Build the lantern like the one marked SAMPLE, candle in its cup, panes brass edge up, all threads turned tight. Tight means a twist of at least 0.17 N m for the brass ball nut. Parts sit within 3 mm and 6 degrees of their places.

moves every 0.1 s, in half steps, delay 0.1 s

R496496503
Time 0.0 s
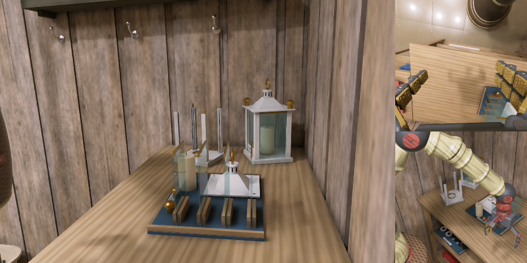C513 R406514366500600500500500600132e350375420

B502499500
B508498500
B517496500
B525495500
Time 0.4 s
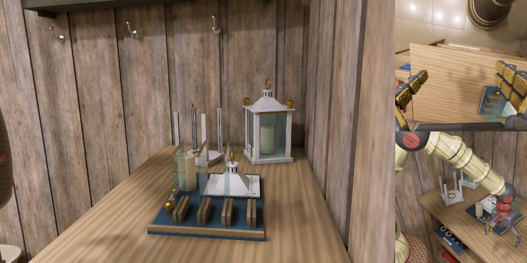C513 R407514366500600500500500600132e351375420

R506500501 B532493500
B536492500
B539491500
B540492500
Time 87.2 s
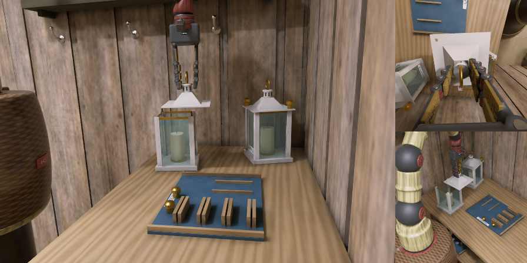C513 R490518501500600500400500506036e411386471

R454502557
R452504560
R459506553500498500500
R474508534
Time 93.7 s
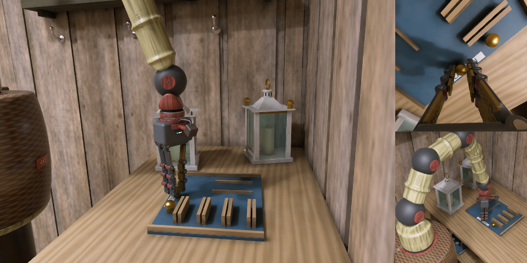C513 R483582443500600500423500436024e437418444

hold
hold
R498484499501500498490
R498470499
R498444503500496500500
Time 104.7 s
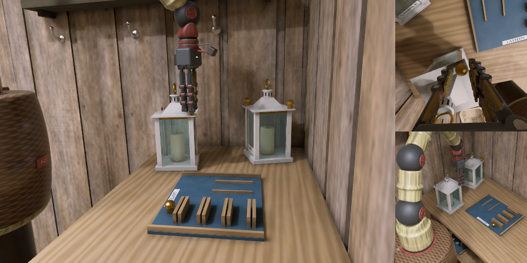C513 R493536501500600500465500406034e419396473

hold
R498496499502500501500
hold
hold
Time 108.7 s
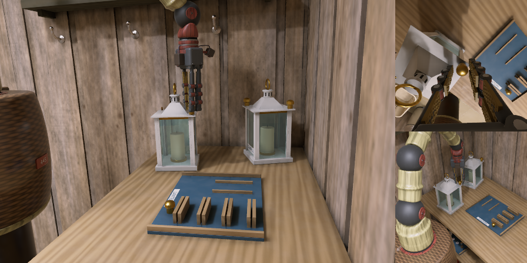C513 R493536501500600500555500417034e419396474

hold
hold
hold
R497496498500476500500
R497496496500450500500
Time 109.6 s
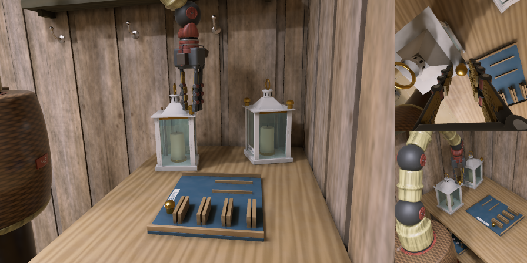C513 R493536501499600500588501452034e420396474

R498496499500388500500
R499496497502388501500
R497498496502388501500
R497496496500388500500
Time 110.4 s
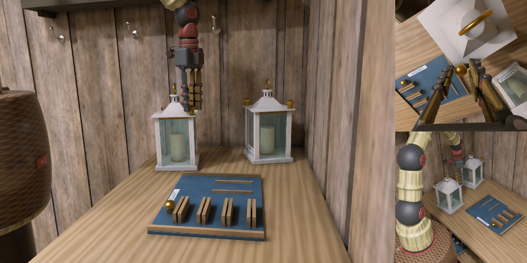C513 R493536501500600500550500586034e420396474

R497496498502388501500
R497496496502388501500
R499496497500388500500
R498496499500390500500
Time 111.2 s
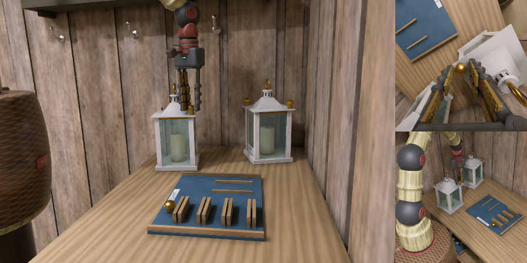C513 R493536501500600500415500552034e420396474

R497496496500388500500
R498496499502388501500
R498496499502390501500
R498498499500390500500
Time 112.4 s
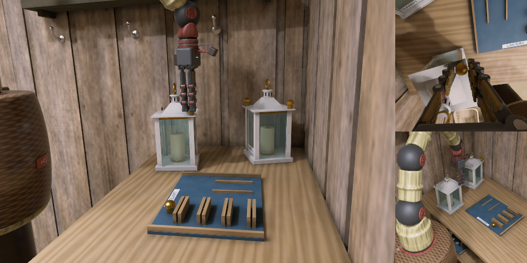C513 R493536501500600500469500405027e419396474

hold
hold
hold
R498498499503524499490
R498498499501550498500
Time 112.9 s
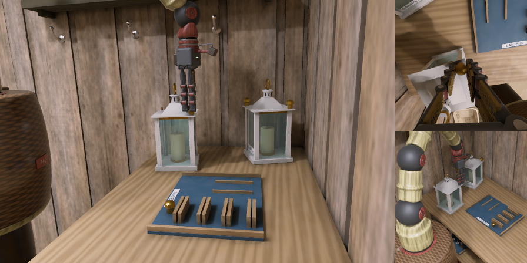C513 R493536501500600499469499405023e420396474

R498498499501580498500
R498496499500598500500
R499496497500610500500
R499496497501612498500
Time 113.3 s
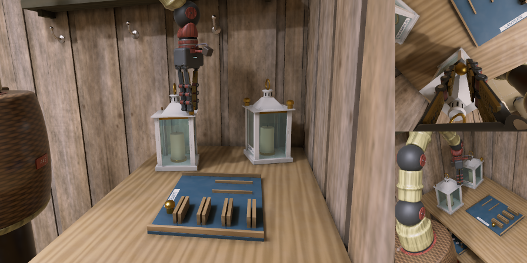C513 R493536501500600500428500430023e420396474

R499496497501612498500
R497496498500612500500
R497496498500612500500
R497496498500612500500
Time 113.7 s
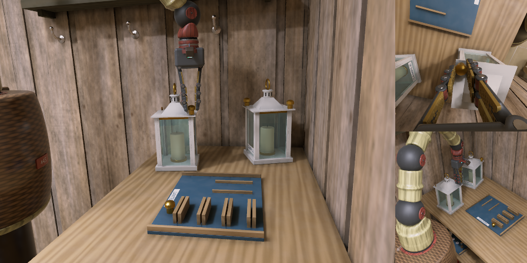C513 R493536501500600500400500500023e420396474

R497496498500612500500
R497496498500610500500
R495496497500610500500
R495496497498612499500
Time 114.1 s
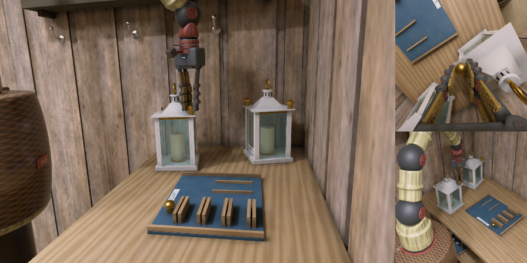C513 R493536501500600500428500570023e420396474

R494496499498612499500
R494496499500612500500
R496496500500612500500
R496496500500612500500
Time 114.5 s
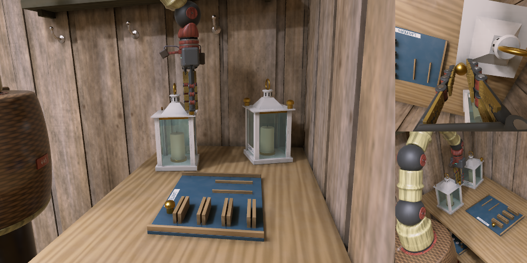C513 R493536501500600500497500600023e419396474

R496496500500612500500
R496496500501612498500
R495496502501612498500
R495496502500610500500
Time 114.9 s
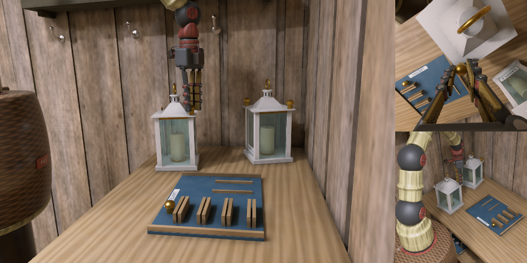C513 R493536500500600499568501573023e419396474

R496496503500610500500
R497496501500612500500
R497496501501612498500
R497496501501612498500
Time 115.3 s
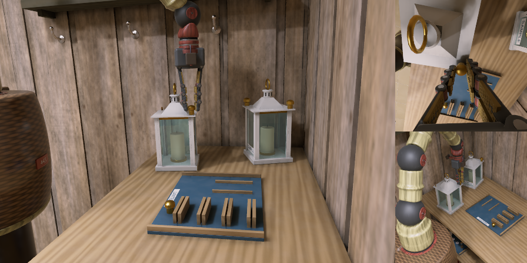C513 R493536500500600499600500505023e419396474

R497496501501612498500
R497496501501608498511
R497496501501584498500
R497496501501558498500
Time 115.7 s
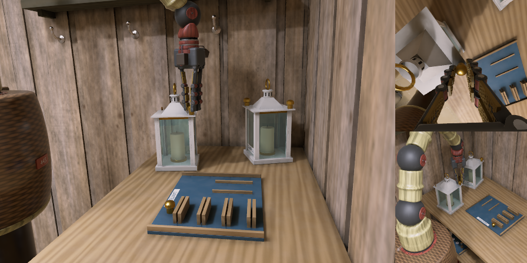C513 R493536500499600499575500434023e420396474

R498496499501530498500
hold
Re519502504
R497496496
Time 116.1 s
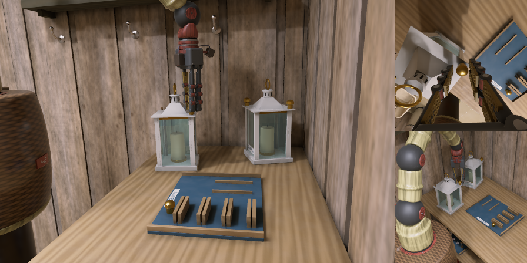C513 R493536501500600500555500417034e419396474

hold
hold
hold
R497496498500476500500
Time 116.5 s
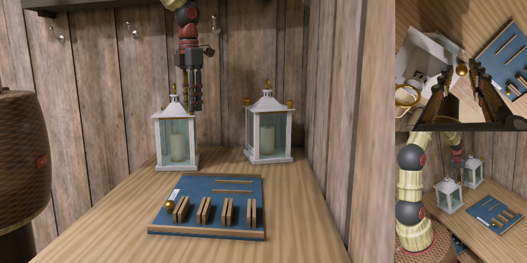C513 R493536501500600500555500417034e420395474

R497498498500450500500
R497498498500420500500
R497496496500402500500
R499496497502392501500
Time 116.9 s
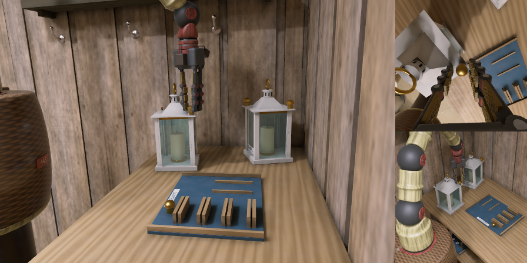C513 R493536501500600500583500444034e420395474

R499496497502388501500
R497496498500388500500
R497496498500388500500
R497496498500388500500
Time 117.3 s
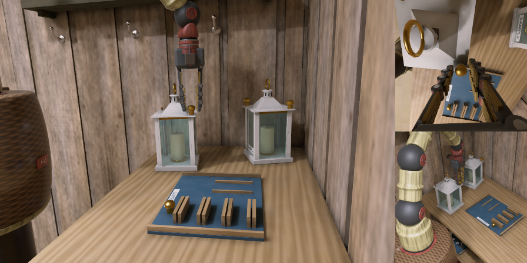C513 R493536501500600500598500518034e420395474

R497496496500388500500
R499496497500390500500
R498496499500390500500
R498498499500388500500
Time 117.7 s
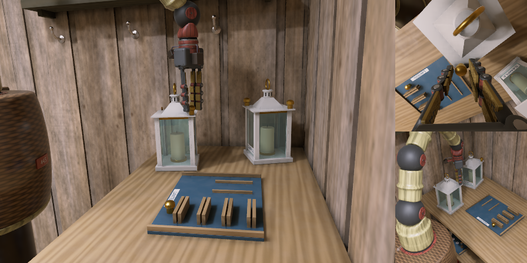C513 R493536501500600500558500581034e420395474

R497496498500388500500
R497496496500388500500
R497496496500388500500
R497496496500388500500
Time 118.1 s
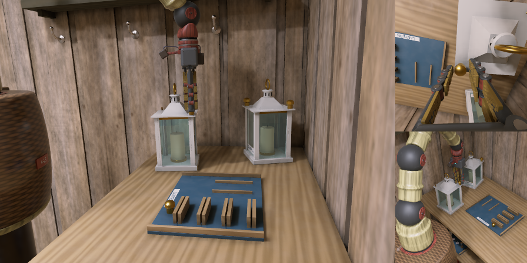C513 R493536501500600500485500599034e420395474

R498496499500390500500
R498496499500390500500
R498496499500388500500
R497496496500388500500
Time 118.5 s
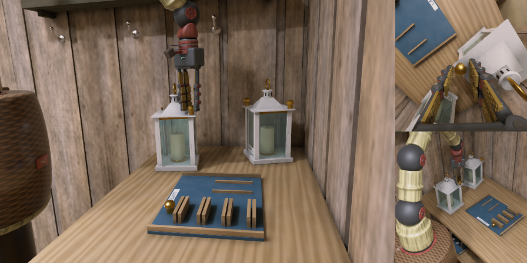C513 R493536501500600500420500560034e420395474

R497496496500388500500
R497498498500388500500
R498496499500388500500
R498496499500390500500
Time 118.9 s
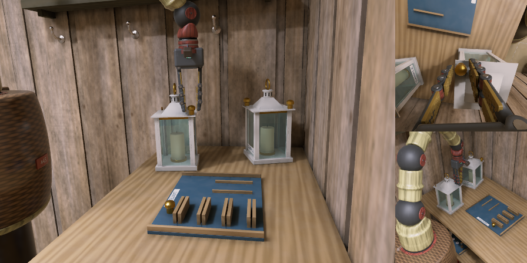C513 R493536501500600500401500487034e420395474

R497496498500390500500
R497496498500388500500
R497496496500392500482
R499496497500416500500
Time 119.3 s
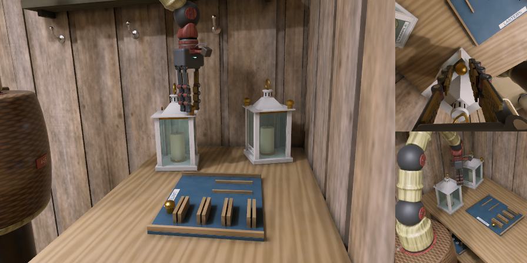C513 R493536501500600500438500422034e419395474

R497496496500444500500
R497496498500470500500
hold
hold
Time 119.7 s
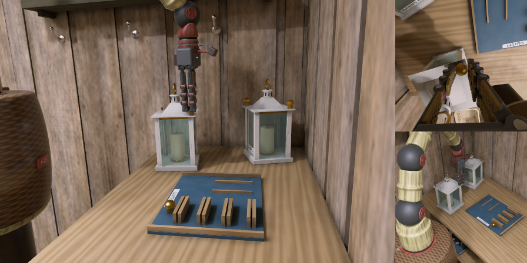C513 R493536501500600500469500405025e419395474

hold
hold
R498496499
R498496499500500500490
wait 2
R498496499500524500500
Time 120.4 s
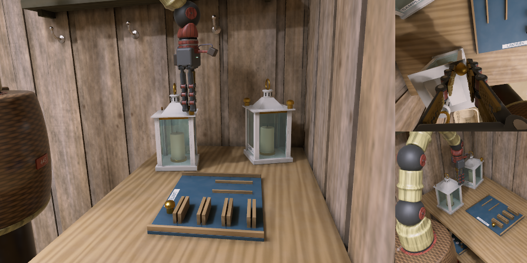C513 R493536501500600500469500405023e420396474

R498496499500550500500
R498496499500580500500
R498496499500598500500
R498496499501610498500
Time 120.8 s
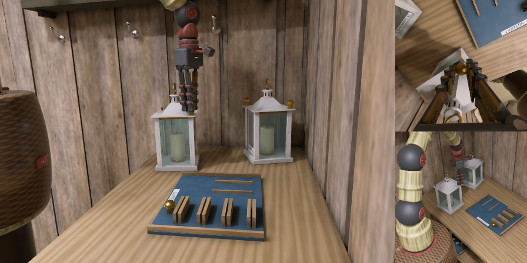C513 R493536501500600500436500424023e420396474

R498496499501612498500
R498496499500612500500
R497496498500612500500
R497496498500612500500
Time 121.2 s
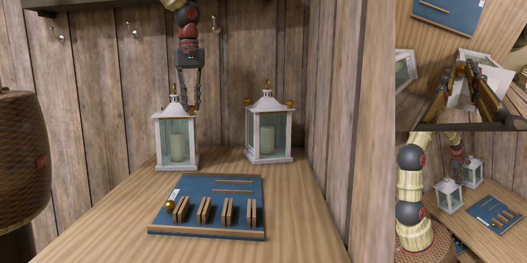C513 R493536501500600500400500490023e420396474

R497496498500612500500
R497496498501612498500
R497496498501612498500
R497496498500612500500
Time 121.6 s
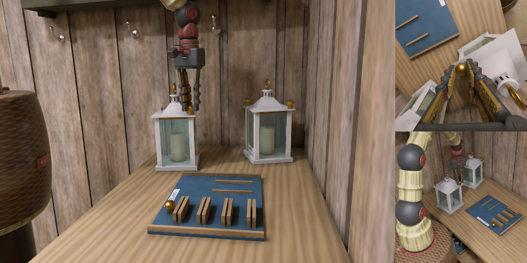C513 R493536501500600500422500563023e420396474

R496496500500612500500
R496496500500612500500
R496496500500612500500
R496496500500612500500
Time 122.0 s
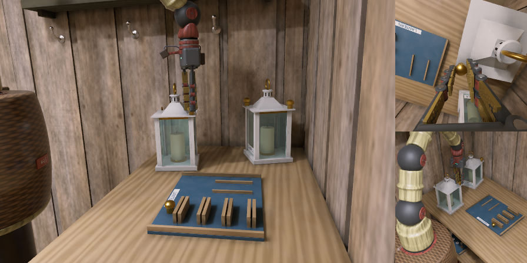C513 R493536501500600500488500599023e420396474

R496496500500612500500
R496496500500612500500
R496496500500612500500
R496496500500610500500
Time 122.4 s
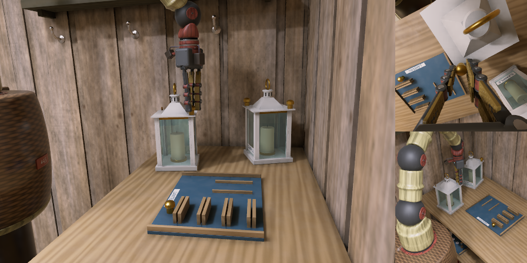C513 R493536500500600500561500579023e420396474

R496496500500610500500
R497496501500612500500
R497496501500612500500
R497496501500612500500
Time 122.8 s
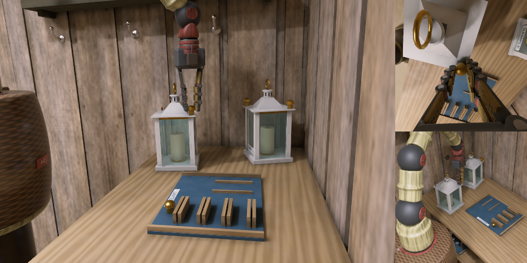C513 R493536500499600500599501515023e420396474

R497494501501612498500
R497494501501612498500
R497494501500608500511
R497496501500586500500
